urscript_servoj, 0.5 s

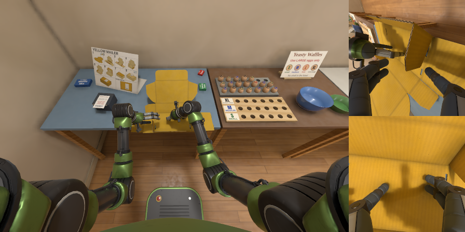R joints -16 14 97 36 -86 89, 597 -16 842, 41 4 -91, 22 -97 5, 75, tips 0 -47 145, 12 46 147, -12 45 146. L joints 3 6 114 7 -104 -79, 547 132 898, 33 -70 -63, 4 68 -73, 76, tips 0 47 145, 12 -46 147, -12 -47 147. Torso joints 580. Base. Camera 102 0 1575, 57 0 -82, 0 -100 0
servoj([-0.2809, 0.2359, 1.6899, 0.6251, -1.4971, 1.5610]) # right
rq_move(102) # right
set_thumb([0.000, -0.047, 0.145]) # right
set_index([0.012, 0.046, 0.147]) # right
set_middle([-0.012, 0.045, 0.146]) # right
servoj([0.0529, 0.0998, 1.9931, 0.1221, -1.8110, -1.3766]) # left
rq_move(101) # left
set_thumb([0.000, 0.047, 0.145]) # left
set_index([0.012, -0.046, 0.147]) # left
set_middle([-0.012, -0.047, 0.147]) # left
set_torso([0.580])
set_base([0.000, 0.000, 0.0000])

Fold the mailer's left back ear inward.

servoj([-0.2914, 0.2340, 1.6667, 0.5958, -1.4909, 1.5494]) # right
rq_move(98) # right
set_thumb([0.000, -0.049, 0.147]) # right
set_index([0.012, 0.046, 0.146]) # right
set_middle([-0.012, 0.046, 0.147]) # right
servoj([0.2852, 0.2019, 1.6923, 0.4764, -1.3280, -2.2384]) # left
rq_move(102) # left
set_index([0.012, -0.046, 0.146]) # left
